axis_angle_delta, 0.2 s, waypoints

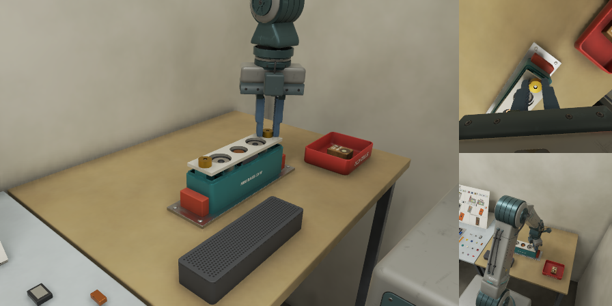R 488 -11 891, 0 0 -100, -69 -72 0, 20. Camera 70 514 1138, 64 -65 -41, -70 -71 2

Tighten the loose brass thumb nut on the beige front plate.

position: -0.1 0.0 -0.1; rotation: -0.01 0.01 -1.00 8.9; gripper: 1.1
